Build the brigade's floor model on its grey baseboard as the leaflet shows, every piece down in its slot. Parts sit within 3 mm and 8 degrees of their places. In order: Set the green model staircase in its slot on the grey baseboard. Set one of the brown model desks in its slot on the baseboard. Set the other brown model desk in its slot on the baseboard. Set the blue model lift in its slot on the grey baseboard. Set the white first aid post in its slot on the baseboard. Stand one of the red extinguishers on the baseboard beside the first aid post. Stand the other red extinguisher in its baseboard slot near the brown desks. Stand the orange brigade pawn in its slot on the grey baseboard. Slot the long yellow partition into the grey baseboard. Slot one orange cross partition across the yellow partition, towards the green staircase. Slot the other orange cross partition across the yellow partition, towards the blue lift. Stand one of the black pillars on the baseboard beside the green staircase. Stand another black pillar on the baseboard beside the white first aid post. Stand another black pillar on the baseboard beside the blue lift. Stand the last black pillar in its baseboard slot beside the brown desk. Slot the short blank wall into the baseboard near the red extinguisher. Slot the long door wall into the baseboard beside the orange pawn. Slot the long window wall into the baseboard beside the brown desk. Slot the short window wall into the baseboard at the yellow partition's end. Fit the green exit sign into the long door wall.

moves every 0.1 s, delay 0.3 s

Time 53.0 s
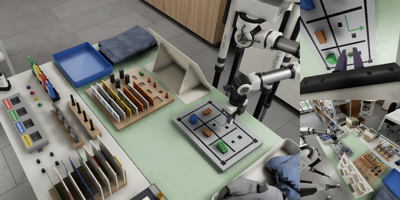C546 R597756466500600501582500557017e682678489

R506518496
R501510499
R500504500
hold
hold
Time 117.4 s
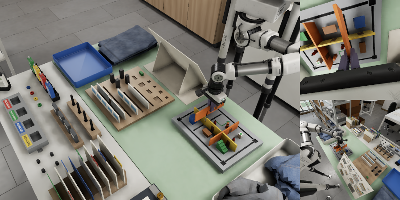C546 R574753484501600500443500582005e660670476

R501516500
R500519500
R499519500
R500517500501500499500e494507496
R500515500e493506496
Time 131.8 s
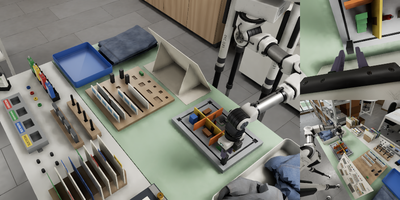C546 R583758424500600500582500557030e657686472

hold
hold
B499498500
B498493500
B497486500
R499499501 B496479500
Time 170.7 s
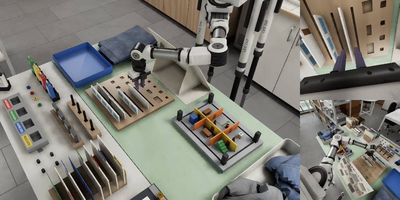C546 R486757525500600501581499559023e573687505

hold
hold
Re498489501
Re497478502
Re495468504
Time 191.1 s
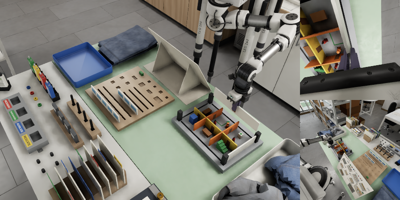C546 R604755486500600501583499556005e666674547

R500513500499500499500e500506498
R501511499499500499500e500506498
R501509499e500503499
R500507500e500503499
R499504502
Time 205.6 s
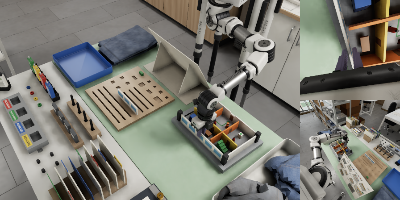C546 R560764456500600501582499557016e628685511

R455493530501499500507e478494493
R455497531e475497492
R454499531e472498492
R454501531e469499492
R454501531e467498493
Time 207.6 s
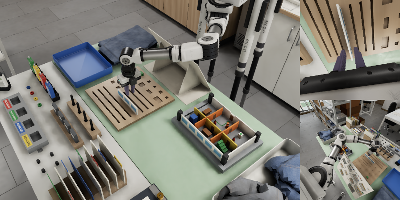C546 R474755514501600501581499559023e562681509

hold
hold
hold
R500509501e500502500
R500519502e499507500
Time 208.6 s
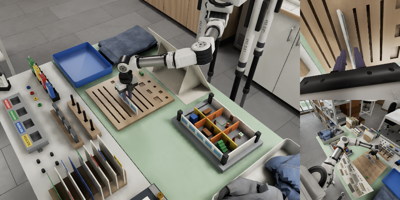C546 R471769517501600501581499559023e558688510

hold
hold
R500500500500499501477
hold
R500500500500500500500
hold
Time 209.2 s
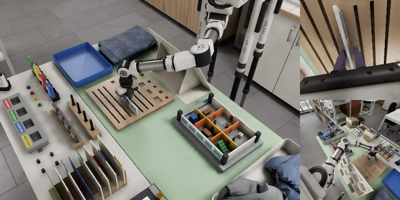C546 R471775516501600501581499559023e557691510

hold
hold
hold
hold
hold
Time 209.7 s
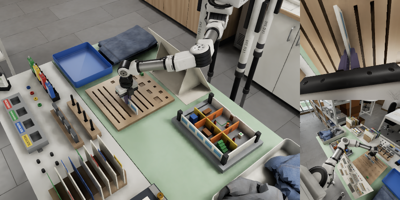C546 R471775516500600501581499559006e557691510

hold
R500489500
R501476500500499500500
R505463499500494500500
R511458497500489500500e515474497
R520460495500484500500e521471496
R528468493500481500500
R534476492501480500500
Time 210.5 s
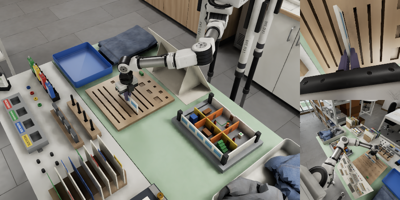C546 R472766516500600501579499562005e559687509

R538482491501480499500
R540487491500480499500e537483497
R541490492500480499500e538483499
R542493492500480500500e541487500
R542495492501480500500e542490501
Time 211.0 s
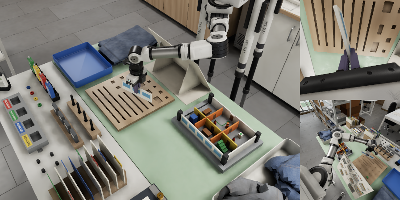C546 R486750513500600501555500584005e575676506

R543497492501480500500e541490503
R543498492501480500500e540491505
R543500493500480500500e540490508
R543500494500480499500e540493509
R543500495500480499500e543505508
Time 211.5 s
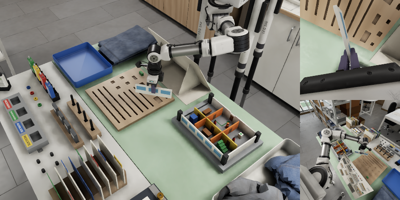C546 R508747509500600501521499598005e596669507

R543500494501480500500e544510509
R544501495501480500500
R543500495500480499500
R543500497500480499500
R543500497500480500500
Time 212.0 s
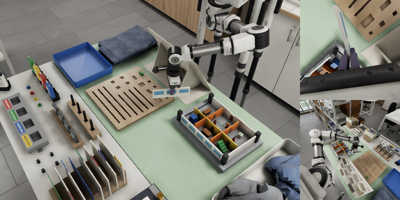C546 R530747506499600501485499599005e618669511

R541501497500482500500e535493523
R537502497500486500500e529493522
R527506499501491499500
R516509499500495499500
R507508500500498500500
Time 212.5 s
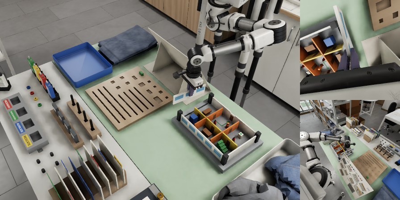C546 R552747504499600501451499587005e638667522

R502503500
R500500500500500500500
hold
hold
R500503499
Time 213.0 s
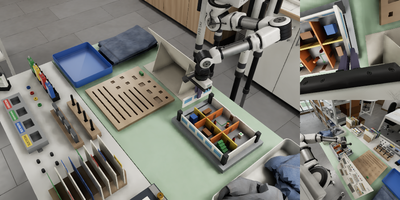C546 R560750504499600501444499583005e644667526

R501507499
R501512499
R500517500
R500524500
R500529500500500499500e495512492
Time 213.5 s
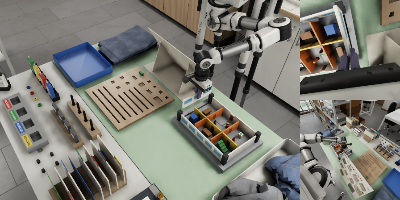C546 R560751503500600501444499583005e644668525

R500525500e492511492
R499518500500500498500e494507493
R500513501501500499500e497506496
R501511501501500499500
R501509500
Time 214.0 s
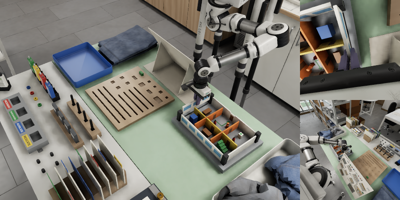C546 R560763503501600501444499583005e642673522

R501507500
R499504499
R498502498
R498503499499500501500
R500505500499500502500
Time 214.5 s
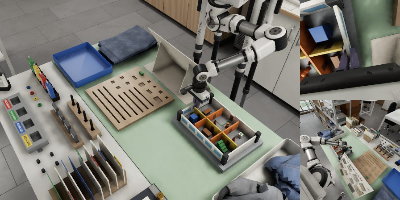C546 R560769504502600502443499582005e641676520

R500505501499500502500
R501504500
R501503500
R501501500
R500501500500500500500
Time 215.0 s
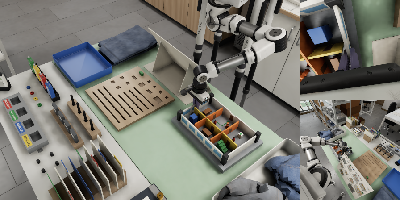C546 R560771503500600501443499582005e641678520

hold
R500501500500500500511
hold
hold
hold
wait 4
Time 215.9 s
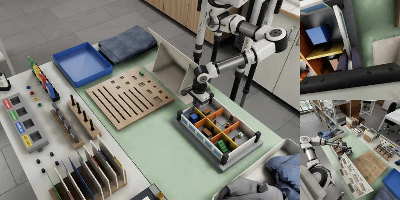C546 R560771503500600501444499583016e642678521

R500489501
R500476500
R498462500500501500500e501477507
R492456499500503500500e497475505
R475464498500509500500e482483493
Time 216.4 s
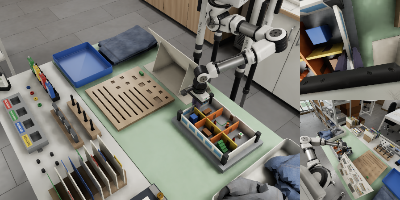C546 R560770504500600501443499582016e642678521

R458477498500515500500e467495481
R449490502500518500500e458502475
R448496507500519500515e456505476
R450499514500520500500e456505479
R452500521500520500500e457506482
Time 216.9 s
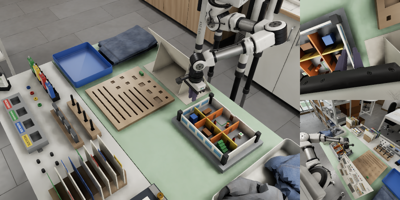C546 R551753503500600500454500589016e636669519

R456500527500520500500e459504486
R459500532500520501500e460503489
R463500536500520501500e461502492
R466500539500520500500e461503493
R469500541500520500500e462504495
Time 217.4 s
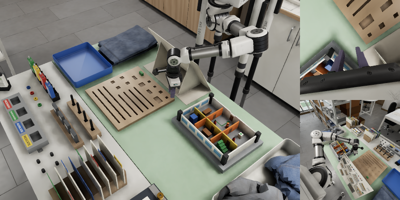C546 R526752511500600501487499599031e613672509

R471500543500520500500e461502497
R474500545500520500500e462501499
R477500547500519500500e461501501
R479500548501519500500e461502503
R480500548501520500500e460502505
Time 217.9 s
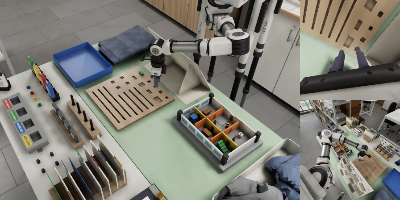C546 R509751531500600500523500597031e593673506

R481500548500520500500e459503507
R481500549500520501500e457504510
R481503549500520501500e456506512
R483506547500519500500e457505514
R486512539500516500500e462509514
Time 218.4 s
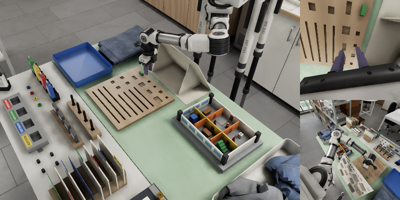C546 R498752555501600500556499583031e571674508

R488516531501512500500e470510512
R492518519501507500500e481511507
R496516509500504500500
R499510503
hold
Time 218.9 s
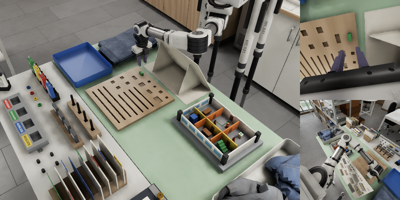C546 R489756577501600500578499562031e551677514

hold
hold
R499511499
R499523499500500501500
R499532499
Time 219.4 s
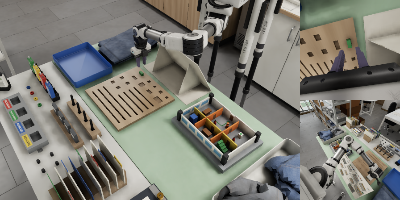C546 R488760579501600500580499559031e548680515

R499533499e496516500
R500527499
R500519500
R500510500
R500504500
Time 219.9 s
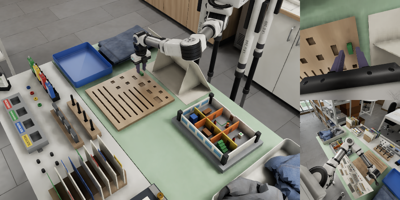C546 R488773579500600500580500559031e546686515

hold
R500500500500500500469
hold
hold
hold
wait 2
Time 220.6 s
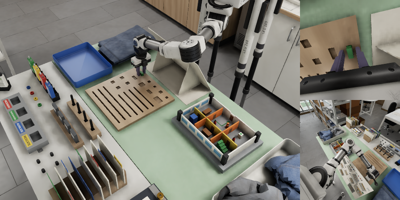C546 R488777579500600500580500559031e545689516

hold
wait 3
R501489500
R502477499500500499500e503484499
R507465492501500498500e512478495
R513460483501500498500e524475490
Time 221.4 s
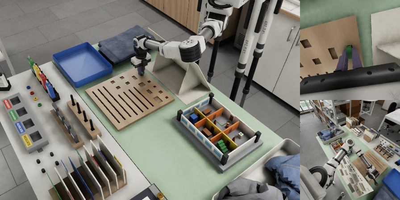C546 R488777579500600500580500559012e545689516

R521464471501500497500e536479486
R527471463501500496500e543483485
R531480457502500495500e549487485
R533486455502500495500e551490487
R534491454502500495500e550494490
